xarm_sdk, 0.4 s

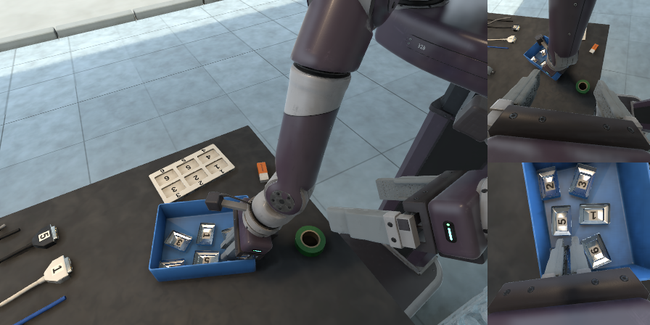R 560 -123 28, 42 -27 -87, -51 -86 2, 13. L 433 36 268, 17 -76 -63, -97 -1 -24, 94. Camera 655 123 563, -35 -58 -73, -82 57 -6
right.set_servo_cartesian([559.5, -123.4, 28.4, 178.5, -30.0, -30.0])
right.set_gripper_position(114)
left.set_servo_cartesian([433.0, 35.9, 267.5, -159.1, -47.8, -104.9])
left.set_gripper_position(850)

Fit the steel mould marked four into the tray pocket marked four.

right.set_servo_cartesian([559.1, -123.7, 28.4, 178.5, -30.1, -30.0])
right.set_gripper_position(0)
left.set_servo_cartesian([433.2, 35.9, 267.5, -159.0, -47.7, -105.0])
